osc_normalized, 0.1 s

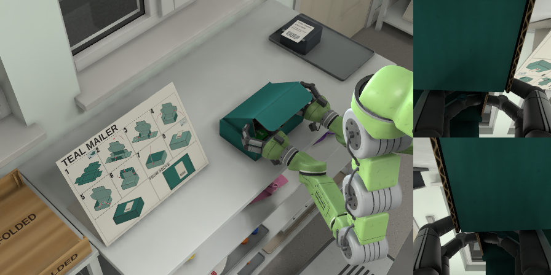R 514 -102 118, 100 -1 9, 0 100 5, 3, tips 19 -12 130, 18 7 129, -18 8 130, -18 -11 131. L 506 117 119, 99 7 8, -7 100 -5, 3, tips 18 12 130, 18 -7 129, -18 -8 130, -18 10 131. Base. Camera -213 980 1370, 47 -45 -76, -69 -72 0

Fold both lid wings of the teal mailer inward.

[-0.027, -0.003, 0.004, -0.014, 0.037, 0.004, 0.75, 0.000, -0.027, 0.001, 0.000, 0.025, 0.003, 0.000, 0.025, 0.000, 0.000, -0.026, 0.002, -0.027, -0.002, 0.003, 0.013, 0.041, -0.004, 0.75, 0.000, 0.029, 0.005, 0.000, -0.025, 0.003, 0.000, -0.026, 0.003, 0.000, 0.025, 0.000, 0.000, 0.000, 0.000]
